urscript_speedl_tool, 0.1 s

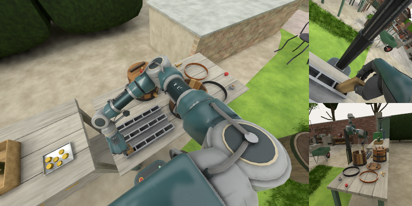R -160 640 120, 0 100 0, 52 0 -85, 10, tips 15 32 125, 24 57 126, 6 57 126, -10 40 66, -21 39 59. Base. Head -31 58. Camera 836, 0 85 53, 100 0 0

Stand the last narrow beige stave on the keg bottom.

speedl(in_tool([0.000, 0.000, 0.000, 0.00, 0.00, 0.00]), a=5)
rq_move(255)
set_thumb([0.001, 0.054, -0.032])
set_index([-0.002, -0.044, -0.023])
set_middle([0.001, -0.032, -0.021])
set_ring([0.000, 0.000, 0.000])
set_little([0.000, 0.000, 0.000])
set_base([0.000, 0.000, 0.00])
set_head([0.00, 0.00])
